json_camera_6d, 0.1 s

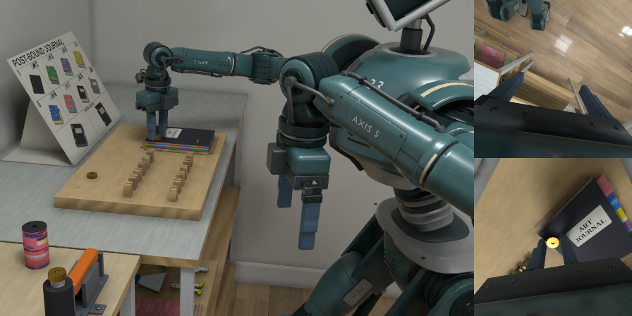R -211 -64 1528, -6 93 37, 61 -26 75, 29. L 83 87 830, -5 92 39, 17 39 -90, 110. Base. Camera 586, 5 -93 -37
{"right": {"position": [-0.211, -0.064, 1.528], "rotation": [-0.791, -0.271, 0.548, 0.608, -0.261, 0.749], "gripper": 0.029}, "left": {"position": [0.083, 0.087, 0.830], "rotation": [0.984, -0.021, 0.176, 0.170, 0.392, -0.904], "gripper": 0.110}, "base": [0.000, 0.000, 0.000]}

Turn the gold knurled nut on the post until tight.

{"right": {"position": [-0.211, -0.064, 1.527], "rotation": [-0.988, -0.109, 0.107, 0.140, -0.365, 0.920], "gripper": 0.029}, "left": {"position": [0.083, 0.087, 0.830], "rotation": [0.984, -0.021, 0.176, 0.170, 0.392, -0.904], "gripper": 0.110}, "base": [0.000, 0.000, 0.000]}
